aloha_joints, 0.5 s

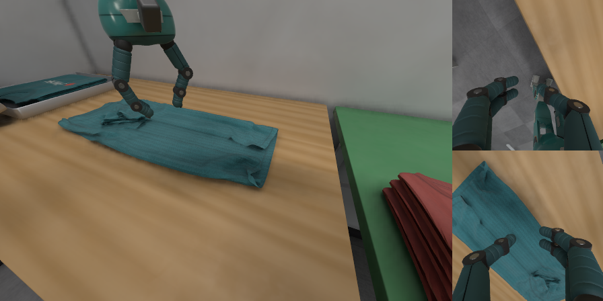R joints 80 28 -56 81 75 -102 -37, 486 -30 150, 0 -1 -100, -21 98 0, 37, tips 0 -28 146, 12 27 147, -12 27 146. L joints 64 82 -58 123 -91 85 -22, 366 299 142, 1 1 -100, 21 -98 -1, 30, tips 0 24 146, 12 -23 147, -12 -23 147. Torso joints 487. Base. Head -22 38. Camera 188 -32 258, 73 -30 -61, -38 -93 0
[1.125, 1.435, -1.020, 2.145, -1.583, 1.481, -0.388, 0.24, 0.000, 0.024, 0.146, 0.012, -0.023, 0.147, -0.012, -0.023, 0.147, 1.402, 0.485, -0.976, 1.420, 1.315, -1.775, -0.648, 0.30, 0.000, -0.028, 0.146, 0.012, 0.027, 0.147, -0.012, 0.027, 0.146, 0.487, 0.000, 0.000, 0.000, -0.384, 0.662]

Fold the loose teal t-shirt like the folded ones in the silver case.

[1.160, 1.403, -1.008, 2.166, -1.571, 1.514, -0.236, 0.28, 0.000, 0.027, 0.146, 0.012, -0.026, 0.147, -0.012, -0.026, 0.147, 1.388, 0.515, -0.969, 1.449, 1.309, -1.778, -0.611, 0.28, 0.000, -0.027, 0.146, 0.012, 0.026, 0.147, -0.012, 0.026, 0.146, 0.488, 0.000, 0.000, 0.000, -0.385, 0.662]
